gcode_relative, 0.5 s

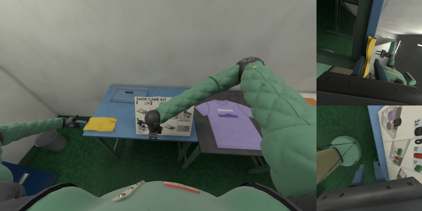R 443 29 125, 0 0 -100, 100 -8 0, 26. L 621 613 1, -3 -100 -3, 0 -3 100, 29. Base. Head 0 48. Camera 142 6 774, 66 0 -75, 0 -100 0

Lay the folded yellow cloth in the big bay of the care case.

T2 G91 G1 X0.2 Y-3.2 Z8.1 A0.0 B0.0 C0.0 S18.9
